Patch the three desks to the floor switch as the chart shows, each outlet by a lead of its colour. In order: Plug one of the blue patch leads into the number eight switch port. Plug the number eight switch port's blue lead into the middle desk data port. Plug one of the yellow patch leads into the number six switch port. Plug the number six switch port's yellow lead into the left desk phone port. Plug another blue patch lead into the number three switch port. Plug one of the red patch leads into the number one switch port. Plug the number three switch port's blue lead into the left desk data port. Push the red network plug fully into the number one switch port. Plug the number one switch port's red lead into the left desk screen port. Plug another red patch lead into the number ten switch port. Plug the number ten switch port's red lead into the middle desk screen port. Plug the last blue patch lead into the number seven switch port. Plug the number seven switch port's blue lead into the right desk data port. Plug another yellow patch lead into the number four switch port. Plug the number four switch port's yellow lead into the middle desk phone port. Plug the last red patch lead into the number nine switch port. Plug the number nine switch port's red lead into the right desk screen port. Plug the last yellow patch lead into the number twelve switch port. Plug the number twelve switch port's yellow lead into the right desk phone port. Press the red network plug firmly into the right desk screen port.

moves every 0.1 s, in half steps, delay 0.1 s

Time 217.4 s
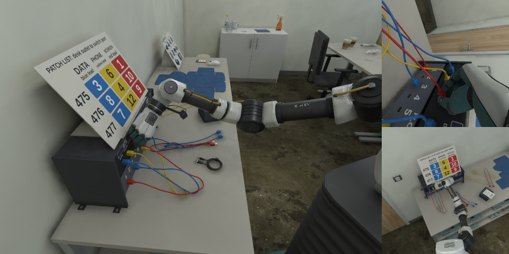C535 R449625399435576499501500400001t516535624i517557625m507545562r490543556l478542551e553602409

R475502503
R477504502
R477502502
hold
R481502502501504502500
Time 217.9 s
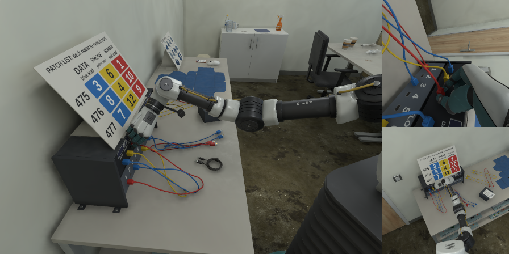C535 R448625399435576498503500400000t520537623i517558626m507545562r490543556l478542551e550598406

R487502500
R488502499502504504500
hold
hold
hold
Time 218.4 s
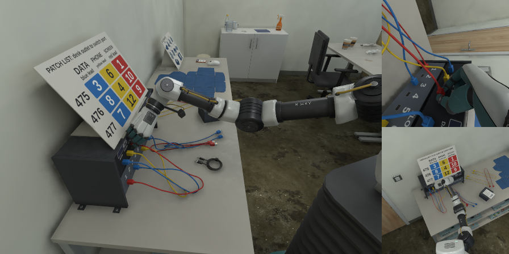C535 R448625399435576499502500400000t520537623i517558626m507545562r490543556l478542551e551600407

R495498498t500518493i503479492
R502498499t500502500i500498500
R511500499500506504500t500498500i499502500
R525502497500510509500t499500500i497500499
R532502494501514513500t500498499i499501499
